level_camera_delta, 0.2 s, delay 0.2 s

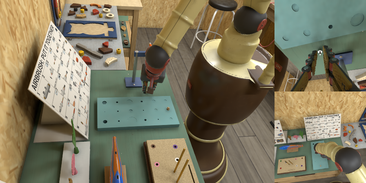R 118 668 742, 3 91 42, -100 -1 9, 16. Base. Camera 713, 7 68 73, 100 -10 0

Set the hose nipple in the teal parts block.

R500514507500500500500 B500500500
